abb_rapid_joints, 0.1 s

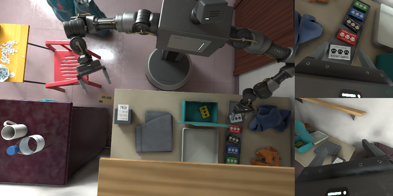R joints 11 75 43 126 -65 12 -100, 464 -421 448, 81 53 -23, 58 -72 38, 110. L joints 58 85 -86 125 -25 -49 -64, 483 503 73, 71 19 -68, 26 -97 0, 92. Torso joints 706. Base. Camera 536 -162 1235, -7 -1 -100, -17 99 0
T_ROB_R: MoveAbsJ [11.3,74.9,42.9,126.2,-65.2,12.3,-100.4], vmax, fine, tool0;
T_ROB_R: g_MoveTo 110.0;
T_ROB_L: MoveAbsJ [58.3,84.6,-85.7,124.7,-25.0,-48.8,-63.9], vmax, fine, tool0;
T_ROB_L: g_MoveTo 92.0;
Set_torso [706.3];
Set_base [0.0,0.0,0.0];

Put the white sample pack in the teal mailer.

T_ROB_R: MoveAbsJ [11.3,74.8,43.0,126.3,-65.3,12.3,-100.4], vmax, fine, tool0;
T_ROB_L: MoveAbsJ [57.7,82.9,-85.9,123.3,-25.9,-51.8,-60.5], vmax, fine, tool0;
